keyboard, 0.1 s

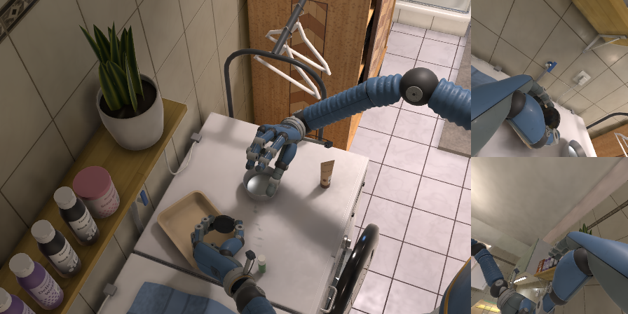R -7 1393 905, -45 20 -87, -23 -97 -11, 151, tips 26 -14 197, 42 163 200, 11 164 200, -18 65 107. L -139 1548 831, 20 38 90, 98 -13 -16, 60, tips 27 -30 198, 42 -116 200, 11 -117 199, -19 -68 90. Camera 1728, -5 82 57, 100 7 0

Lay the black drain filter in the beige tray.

L> a9 f8 w6 k4 e1 j1 x15
